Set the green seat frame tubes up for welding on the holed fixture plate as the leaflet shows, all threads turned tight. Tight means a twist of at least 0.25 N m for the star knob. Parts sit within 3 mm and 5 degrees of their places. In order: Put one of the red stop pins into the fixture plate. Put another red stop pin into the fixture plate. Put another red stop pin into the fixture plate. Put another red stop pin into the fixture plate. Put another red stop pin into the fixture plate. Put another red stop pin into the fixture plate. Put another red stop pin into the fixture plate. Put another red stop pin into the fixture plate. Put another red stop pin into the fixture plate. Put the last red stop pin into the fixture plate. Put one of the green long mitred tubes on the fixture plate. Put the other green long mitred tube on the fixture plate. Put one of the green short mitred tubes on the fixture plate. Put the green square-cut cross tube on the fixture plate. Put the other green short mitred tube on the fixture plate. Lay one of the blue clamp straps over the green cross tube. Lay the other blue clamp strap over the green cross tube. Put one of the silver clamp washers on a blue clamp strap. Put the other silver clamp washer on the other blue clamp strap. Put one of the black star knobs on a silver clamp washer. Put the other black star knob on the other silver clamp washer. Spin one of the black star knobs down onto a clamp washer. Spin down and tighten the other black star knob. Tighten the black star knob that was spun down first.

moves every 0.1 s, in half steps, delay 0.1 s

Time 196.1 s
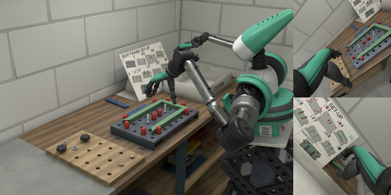C523 R557660785479595522411472535042t515518624i524576626m506575625r490540566l479539559e663636729 L518635561500600500573500431096t515512623i521394624m504394625r487393622l472396602e575638491

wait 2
R502498499 L500498500
R502496499
Re499512502 L502496499e493508504
Re497522503 Le483518507
R500500500e495530506 Le476528511
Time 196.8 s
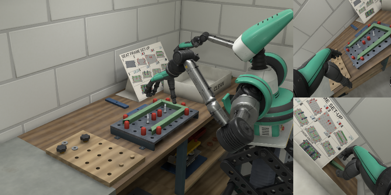C523 R557660784479595523411472535042t515518624i524576626m506575625r490540566l479539559e663636729 L518634561500600500573500431096t515512623i521394624m504394625r487393622l472396602e575639492

Re495530506 Le472528512
Re492538507 Le467532516
Re492536507 Le465530517
Re490536507 Le465530517
R502498499e490536507 L502498499e465530517
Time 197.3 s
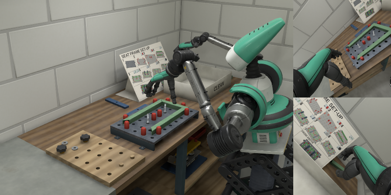C523 R557660785479595522411472535042t515518624i524576626m506575625r490540566l479539559e661645731 L518635561500600500573500431096t515512623i521394624m504394625r487393622l472396602e567647495

R502500499e489534505 L502500499e467526516
R500500500e489530505 L500500500e471522515
R499500498e491522505 L500500500e479516513
Re495514504 L500502500e486512508
hold
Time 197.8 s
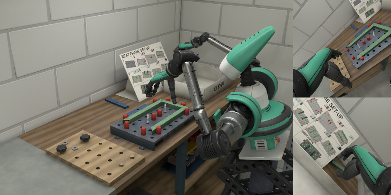C523 R557660784479595522411472535042t515518624i524576626m506575625r490540566l479539559e658654733 L518635561500600500573500432096t515512623i521394624m504394625r487393622l472396602e559653500

hold
hold
hold
hold
L500500500
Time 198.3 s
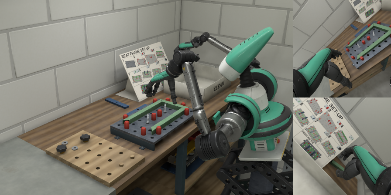C523 R557660784479595522411472535042t515518624i524576626m506575625r490540566l479539559e658654733 L518635561500600500573500431096t515512623i521394624m504394625r487393622l472396602e559654500

hold
Re508482500
hold
Re511480497
Re509476495 Le502498499
